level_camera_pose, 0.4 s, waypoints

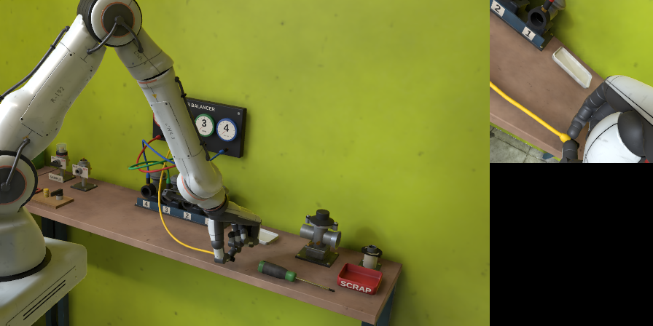R 16 703 1302, 11 99 -5, 54 -2 84, 0, tips 25 51 155, 26 77 157, 9 62 94, -14 58 84, -30 58 76. Base. Camera 724, 2 32 95, 100 -7 0
R504676575511599495554498584000t500500500i500500500m500500500r500500500l500500500 B500500500

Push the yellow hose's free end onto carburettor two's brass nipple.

R496670579504599515562485577000t503525486i505477485m500502495r499502495l500501497
